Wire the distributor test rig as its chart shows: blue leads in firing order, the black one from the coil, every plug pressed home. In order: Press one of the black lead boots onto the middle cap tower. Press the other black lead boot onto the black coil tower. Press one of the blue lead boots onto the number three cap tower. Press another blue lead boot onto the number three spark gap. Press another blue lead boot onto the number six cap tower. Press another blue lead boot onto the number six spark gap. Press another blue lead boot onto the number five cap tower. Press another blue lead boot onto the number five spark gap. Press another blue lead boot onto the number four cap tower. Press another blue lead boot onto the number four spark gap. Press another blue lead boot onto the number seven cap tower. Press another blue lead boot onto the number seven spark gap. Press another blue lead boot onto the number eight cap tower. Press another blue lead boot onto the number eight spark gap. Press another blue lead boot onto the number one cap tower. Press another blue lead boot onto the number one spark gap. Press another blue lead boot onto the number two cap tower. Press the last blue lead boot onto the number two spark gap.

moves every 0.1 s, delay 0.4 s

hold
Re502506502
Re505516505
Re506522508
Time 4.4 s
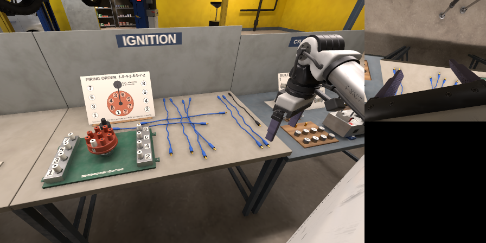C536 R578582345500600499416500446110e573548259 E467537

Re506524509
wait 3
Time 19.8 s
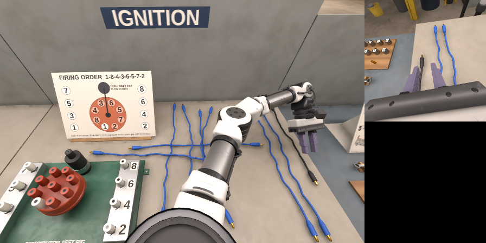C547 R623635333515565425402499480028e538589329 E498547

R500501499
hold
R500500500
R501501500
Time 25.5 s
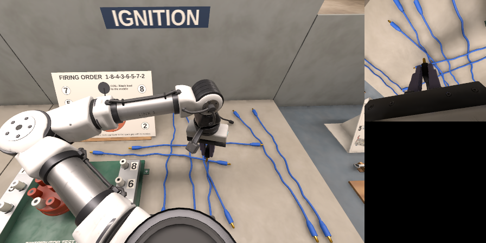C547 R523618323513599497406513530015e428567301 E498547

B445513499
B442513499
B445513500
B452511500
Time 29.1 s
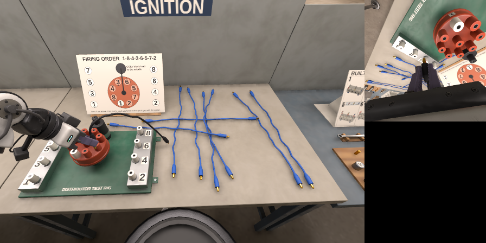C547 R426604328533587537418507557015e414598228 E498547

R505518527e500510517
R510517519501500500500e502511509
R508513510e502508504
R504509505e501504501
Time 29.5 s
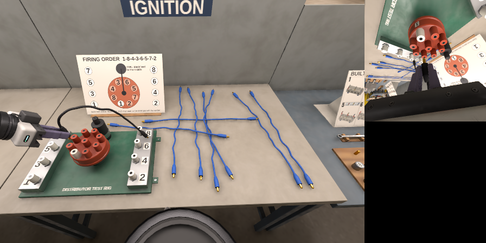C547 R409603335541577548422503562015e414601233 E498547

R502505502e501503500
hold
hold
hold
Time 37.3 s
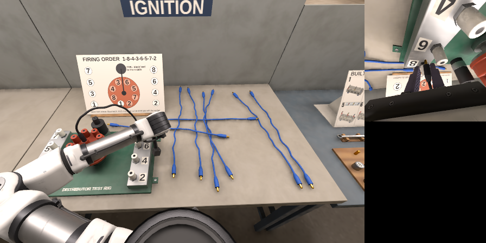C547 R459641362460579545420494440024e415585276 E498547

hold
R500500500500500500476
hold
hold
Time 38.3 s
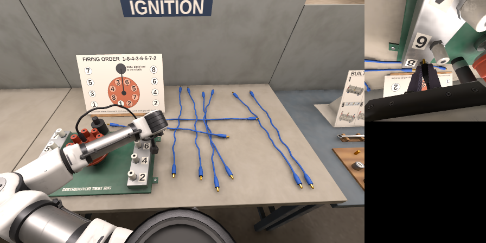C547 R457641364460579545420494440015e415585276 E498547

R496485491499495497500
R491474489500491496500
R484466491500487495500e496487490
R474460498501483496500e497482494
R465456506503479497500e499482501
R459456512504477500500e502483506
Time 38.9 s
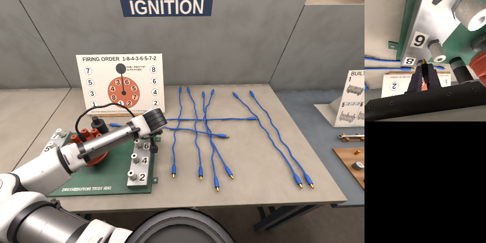C547 R456638362460581544422495438016e414584275 E498547

R456459514504477502500e504469509
R452466514502477505500e507459512
R449472512501478507500e510453512
R452488509500483507500e508470509
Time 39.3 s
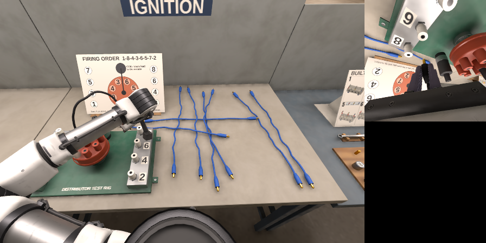C547 R446622362456582535439501421016e413578272 E498547

R458502508500490505500e503490503
R469513506
R480517504
R489514502
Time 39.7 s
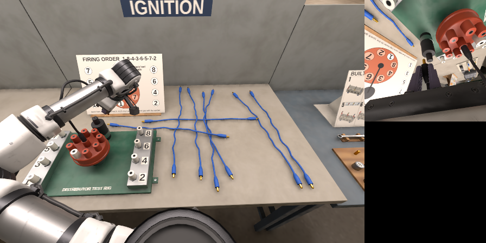C547 R426608368442579521468501405015e416563277 E498547

R495510501
R498505501
hold
hold
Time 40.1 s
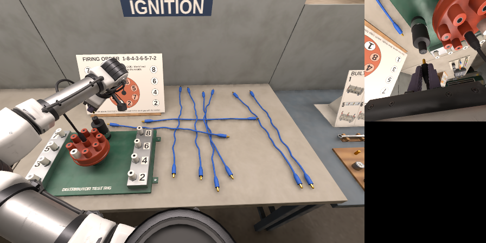C547 R413611370437576515477500403015e416562277 E498547

hold
R500501499
R500503499
R500505499
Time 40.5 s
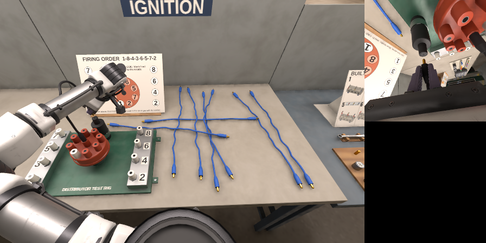C547 R411613371437576515476500403015e416564277 E498547

R500506499
R500506499
R500506500
R500506500
R500506500
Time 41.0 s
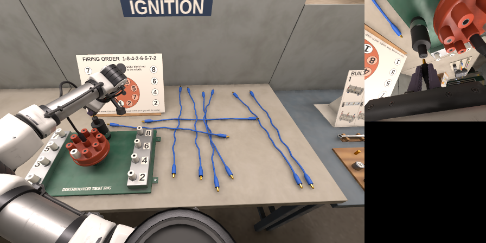C547 R411615370437576515476500403015e416564277 E498547

R500506500
R500506500e501498502
R500507500e500499500
R500508500
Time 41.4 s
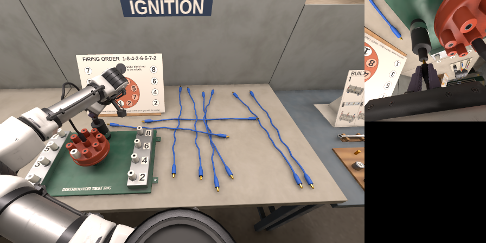C547 R411617370437576515476500403015e415566277 E498547

R500509500
R500510500
R500511500499500499500
R500513500
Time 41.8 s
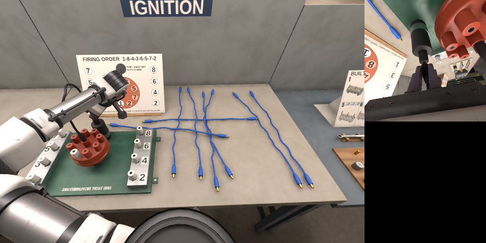C547 R411619370436575516476500403015e415566277 E498547

R500515500
hold
hold
R500506499
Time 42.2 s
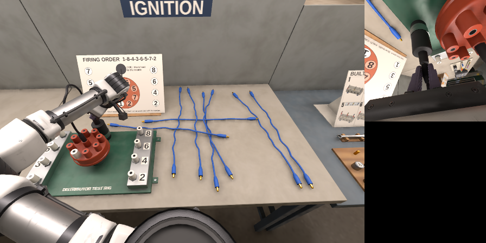C547 R411620371435575516476500403015e415567278 E498547

R501501499499500498513
R501500499
hold
hold
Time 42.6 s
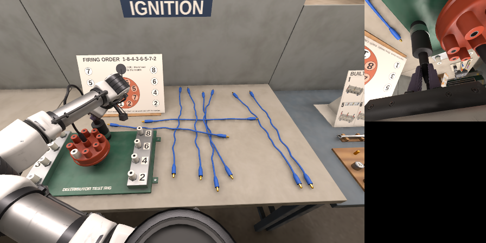C547 R411621371435575516476500403015e415568278 E498547

R501499500
R507495499
R516490497
R525483495499502499500e503488503
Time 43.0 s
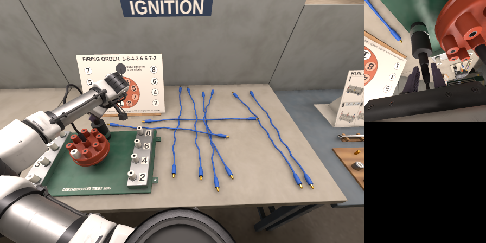C547 R411621370436576515476500403028e415567277 E498547

R530480495497506498500e503485502
R527484499492513496500e502487500
R521491502488520493500e501491498
R514496505485523493500
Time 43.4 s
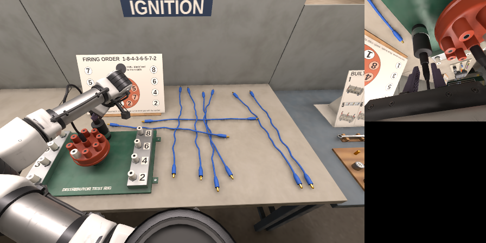C547 R416618369437576515476500403028e416567278 E498547

R511498506485523494500
R510501506485523494500
R508503506484523493500
R507504507484523493500
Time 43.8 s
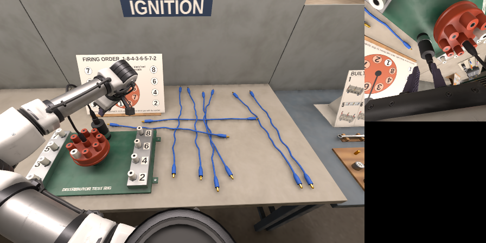C547 R426612369446582518455490411028e416561278 E498547

R506505508484523494500e505499512
R505506508483523495500
R503506508482523496500
R502507508482522497500
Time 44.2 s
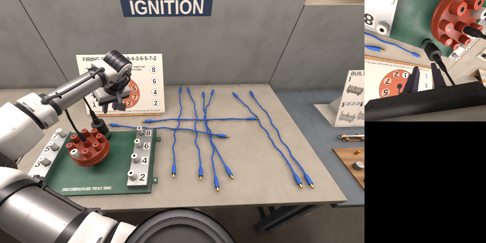C547 R430612371459590515427478435028e417561279 E498547

R502507508481522498500
R501507508481522499500
R500507508481522500500
R499508508482522502500e517498525
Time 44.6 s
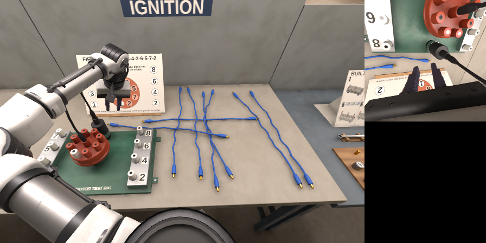C547 R432615375469595504409471469028e420561286 E498547

R499508508483523503500e517497523
R498509508484523503500e519488521
R498509507484524504500e518490519
R497508507486524505500e514496515
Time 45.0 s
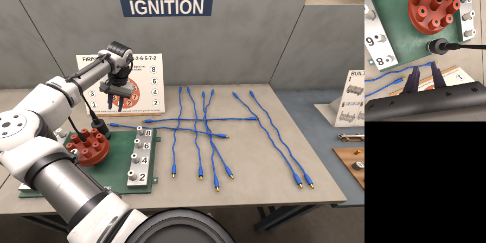C547 R432618378468594487405469508028e426562297 E498547

R497510507486525505500e511502513
R497511507487525504500e508502509
R498511506488525504500e506502508
R498512505488526505500e503501503
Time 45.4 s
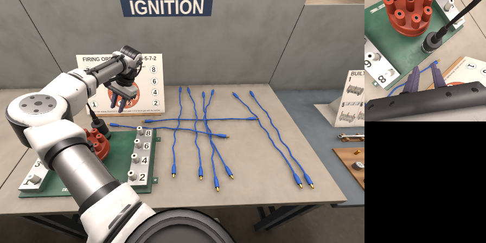C547 R431622381457588479417470546028e434559306 E498547

R498512506489526505500e502500502
R498513506489526505500e501500501
R498513506489526505500e499499498
R497516505490526506500
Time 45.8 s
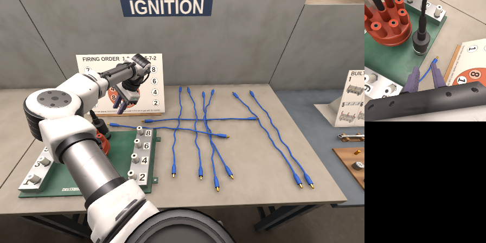C547 R430626384444581481441477578028e437560310 E498547

R496517505491526506500
R496518505492523506500
R496518505494519506500
R496520504496515505500
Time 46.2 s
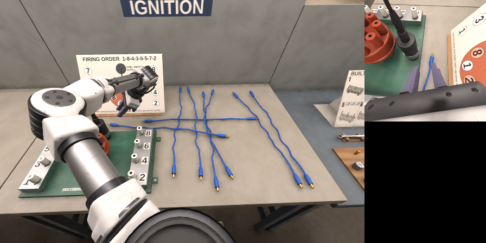C547 R429632386433573493477488597028e438560311 E498547

R495520503497511504500
R496516502499506502500
R497510501500503501500
R499504501
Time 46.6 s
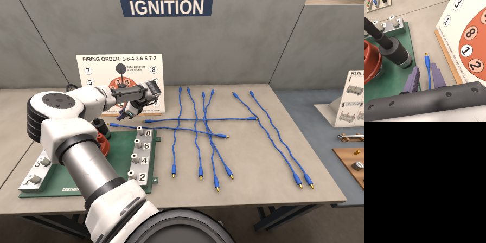C547 R427640388426567508509498600028e437561310 E498547

hold
R500500500
hold
R498501500
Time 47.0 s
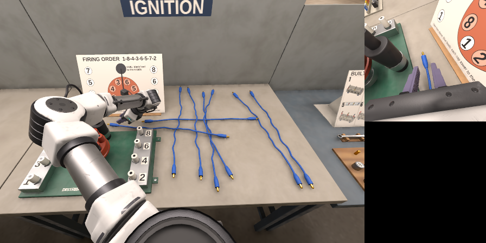C547 R426645389425565513517500598028e436564310 E498547

R490506500500498502500
R481511501501496505500
R476515502501495506500
R476516502501496506500
R481517501500498504500
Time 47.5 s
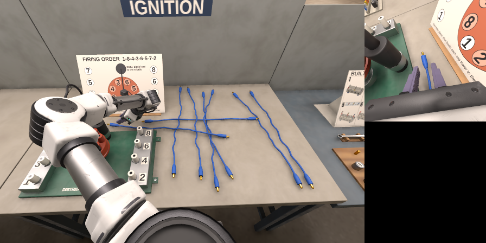C547 R425646389425565513517500599028e436564310 E498547

R488515501
R494511500
R498507500
hold
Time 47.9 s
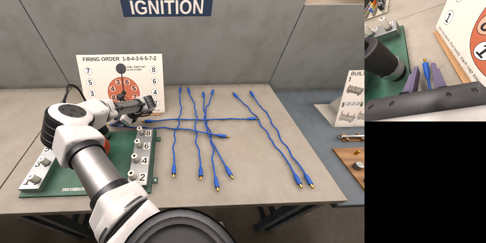C547 R416652390419558509511500599028e437570312 E498547

hold
R500500500500500500472
hold
hold
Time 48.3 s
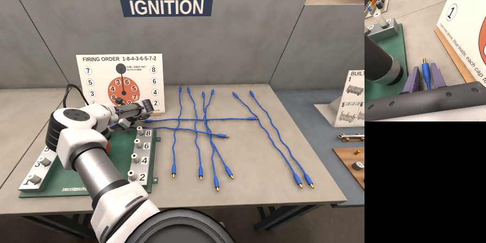C547 R413657390419558508511501599028e437574312 E498547

hold
hold
hold
hold
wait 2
